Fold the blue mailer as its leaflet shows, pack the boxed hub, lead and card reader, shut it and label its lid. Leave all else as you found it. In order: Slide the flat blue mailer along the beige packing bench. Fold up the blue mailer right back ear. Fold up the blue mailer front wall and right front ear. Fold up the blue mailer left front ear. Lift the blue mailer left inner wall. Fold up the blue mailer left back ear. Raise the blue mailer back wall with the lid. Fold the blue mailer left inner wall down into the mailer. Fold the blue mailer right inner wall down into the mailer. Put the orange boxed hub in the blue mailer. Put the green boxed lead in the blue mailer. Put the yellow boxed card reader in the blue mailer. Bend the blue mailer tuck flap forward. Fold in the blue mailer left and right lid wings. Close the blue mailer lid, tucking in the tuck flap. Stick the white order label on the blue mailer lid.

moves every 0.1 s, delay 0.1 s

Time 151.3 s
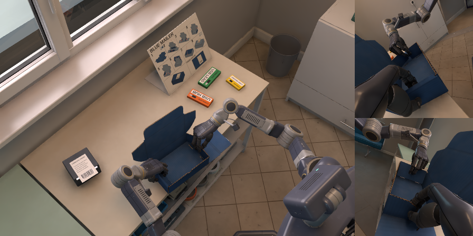C556 R524852451484592466412470462000t515541624i524554626m506554625r490543557l479542552e622838457 L479851415517598510427520435022t515470623i523433625m506432624r490459562l479460556e490830337

L499501498500501499500t500493499i500506499m500506499r500500499
L499501498501502498500t500492498i499506499m499506498
Lt501491498i499506499m499507498l500500499
L499500499t501490497i499506498m500507498
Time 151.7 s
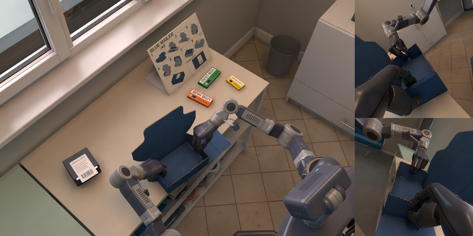C556 R524852451484592466412470462000t515541624i524554626m506554625r490543557l479542552e622838457 L478851414519597511425522437015t515466623i523437625m506436624r490459562l479460556e490829338

Lt501489497i500506499
Lt501488496i500506498m500506498r500500499
L500500499t500487496m499506498
Lt501486495i499506498m499506498l500500499
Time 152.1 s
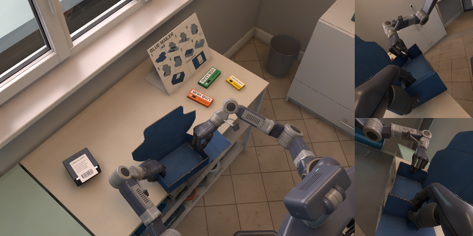C556 R524852451484592466412470462000t515541624i524554626m506554625r490543557l479542552e622838457 L478851414519597511425522437007t515463623i523442623m506441623r490458561l479460555e490829338

Lt501485495
Lt501484494i499506499m500506498r500500499
Lt501483493i499507498m500507497
Lt501482493i499508498m500508497r499500499l500499499
Lt501480492i499509497m500509496r499500498
L501500500t502479492l500499498
L501503500t501480492r500499497
L501506500t501482493i498508497l500499498
